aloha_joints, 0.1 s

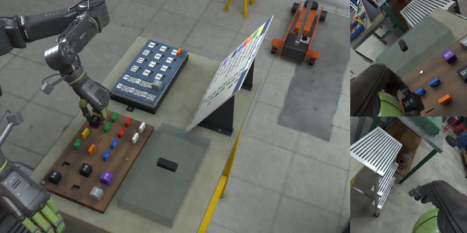R joints 114 36 -73 63 -104 94 -155, 597 -273 282, 0 0 -100, 100 0 0, 96, tips 15 -12 123, 21 106 124, 4 106 125, -13 107 122, -28 104 102. L joints 103 44 -82 120 70 -93 78, 460 139 105, 0 0 -100, -100 -7 0, 11, tips 15 -27 124, 15 -64 125, 6 -43 65, -10 -41 57, -21 -40 52. Torso joints 246. Camera 1019 -614 1138, -26 63 -73, 89 45 7
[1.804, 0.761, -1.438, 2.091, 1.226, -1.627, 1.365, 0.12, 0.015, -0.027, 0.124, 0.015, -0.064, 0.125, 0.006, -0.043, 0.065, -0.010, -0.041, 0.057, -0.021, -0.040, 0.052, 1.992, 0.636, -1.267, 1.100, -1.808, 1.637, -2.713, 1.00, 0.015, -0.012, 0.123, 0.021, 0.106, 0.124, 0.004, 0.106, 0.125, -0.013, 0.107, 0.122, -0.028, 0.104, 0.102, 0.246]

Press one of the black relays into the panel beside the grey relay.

[1.792, 0.906, -1.437, 2.068, 1.229, -1.560, 1.211, 0.00, 0.017, -0.049, 0.117, 0.019, -0.042, 0.117, 0.006, -0.044, 0.064, -0.010, -0.042, 0.056, -0.021, -0.040, 0.052, 1.993, 0.635, -1.267, 1.099, -1.808, 1.638, -2.714, 1.00, 0.015, -0.012, 0.123, 0.021, 0.106, 0.124, 0.004, 0.106, 0.125, -0.013, 0.107, 0.122, -0.028, 0.104, 0.102, 0.245]
